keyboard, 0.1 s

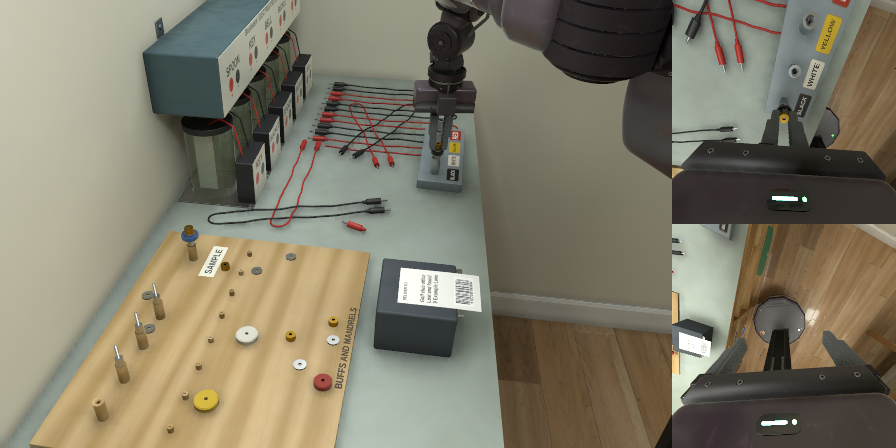R 462 313 857, 0 100 0, 95 0 30, 110. L 209 543 1052, 0 100 0, 100 0 -2, 12. Base. Camera 635, 1 58 82, 100 -1 0

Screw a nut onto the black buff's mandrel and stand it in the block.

L> r2 q1 x12
